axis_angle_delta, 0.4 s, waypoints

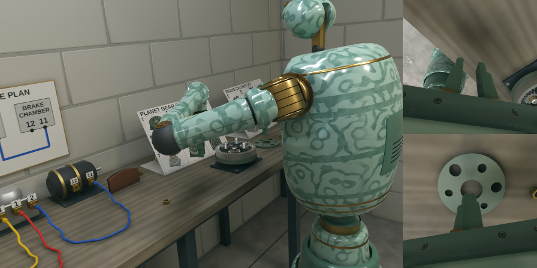R 514 -388 64, 0 -1 -100, 22 -98 1, 0. L 430 180 157, 1 -1 -100, 57 -82 1, 22. Base. Camera -350 1011 557, 65 -70 -28, -75 -66 -9

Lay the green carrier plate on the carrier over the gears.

right position: -0.3 -0.3 -3.2; rotation: 0.52 -0.05 -0.85 0.3
left position: 0.0 -0.1 0.0
base: 0.0 0.0 0.0
